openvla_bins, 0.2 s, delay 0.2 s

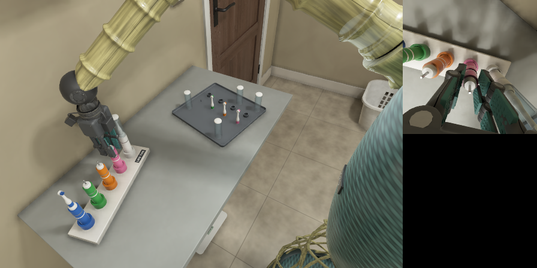R -290 43 802, 8 69 72, 29 -71 65, 24. Base. Camera 724, -7 -69 -72

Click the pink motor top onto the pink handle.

129 133 133 128 128 128 0 128 128 128
